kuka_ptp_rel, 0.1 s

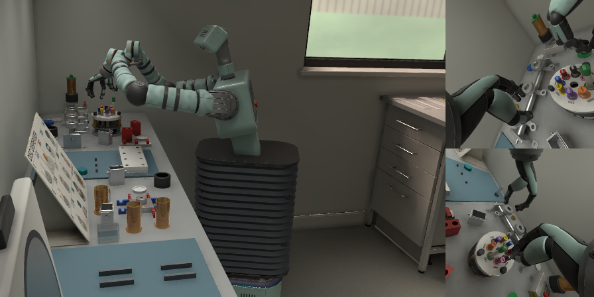R joints 81 30 -12 89 101 -131 53, 617 -99 207, 0 0 -100, 77 64 -1, 0, tips 14 34 104, 18 44 104, 3 44 104. L joints 104 41 -57 81 93 -98 78, 657 40 201, 2 -2 -100, -98 21 -2, 29, tips 12 -19 104, 20 -60 105, 6 -60 105. Torso joints 140. Base. Camera -25 2100 713, 6 -95 -32, -99 -8 6

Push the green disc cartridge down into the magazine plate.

R: PTP_REL {A1 -0.43, A2 -0.89, A3 -0.39, A4 0.08, A5 -1.40, A6 0.75, A7 -0.29}
L: PTP_REL {A1 -2.08, A2 2.32, A3 1.55, A4 -0.48, A5 0.28, A6 1.94, A7 -5.27}
